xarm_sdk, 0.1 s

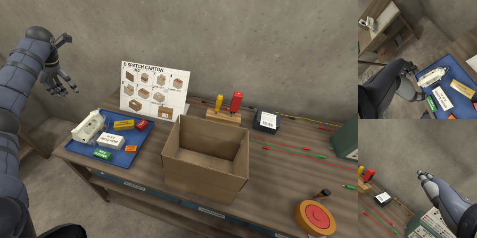R 549 -429 425, 52 11 -85, 83 18 53, 30, tips 56 104 74, 27 144 97, 4 153 102, -18 145 97, -40 123 85. L 534 629 293, -1 -34 -94, -1 -94 34, 62, tips 15 -9 125, 21 -86 126, 4 -85 125, -13 -86 121, -27 -85 110. Base. Head 16 46. Camera 129 22 694, 67 20 -71, 28 -96 0
right.set_servo_cartesian([548.5, -429.2, 425.0, 148.1, 0.1, 102.3])
right.set_gripper_position(263)
right.move_thumb(55.7, 103.7, 74.1)
right.move_index(27.1, 143.6, 97.1)
right.move_middle(4.2, 153.3, 102.1)
right.move_ring(-17.6, 145.0, 97.4)
right.move_little(-40.0, 122.8, 85.2)
left.set_servo_cartesian([534.4, 629.2, 293.2, 160.1, 0.2, -0.8])
left.set_gripper_position(547)
left.move_thumb(15.0, -8.7, 124.7)
left.move_index(20.6, -85.6, 125.7)
left.move_middle(3.9, -85.3, 125.4)
left.move_ring(-12.9, -85.7, 121.5)
left.move_little(-26.7, -85.2, 110.3)
base.move(0.0, 0.0, 0.0)
head.move(16.4, 45.5)

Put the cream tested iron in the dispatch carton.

right.set_servo_cartesian([547.8, -428.6, 425.7, 148.0, 0.1, 102.3])
right.move_thumb(55.5, 103.9, 74.5)
right.move_index(26.9, 143.1, 97.2)
right.move_middle(4.3, 153.0, 102.4)
right.move_ring(-17.5, 144.7, 97.6)
right.move_little(-40.1, 122.7, 84.5)
left.set_servo_cartesian([534.1, 630.3, 238.0, 160.1, 0.1, -1.3])
left.set_gripper_position(548)
left.move_thumb(15.2, -8.4, 124.7)
left.move_index(20.6, -85.5, 125.7)
left.move_middle(3.9, -85.0, 125.4)
left.move_ring(-12.9, -85.5, 121.5)
left.move_little(-27.5, -88.8, 108.9)
